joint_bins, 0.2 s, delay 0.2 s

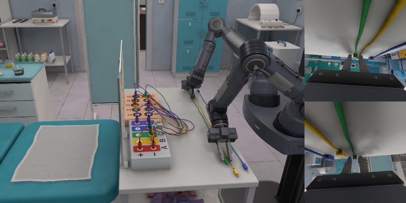R joints 31 48 20 113 -106 83 -24, 406 -452 17, 1 -82 -57, 100 1 0, 22. L joints -5 56 8 113 -80 84 -11, 399 276 18, 1 82 -57, -100 2 0, 22. Torso joints 498. Base. Camera 765 1123 672, -8 -90 -43, -100 8 1

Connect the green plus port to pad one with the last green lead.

128 128 128 128 128 128 128 0 128 128 128 128 128 128 128 0 128 128 128 128
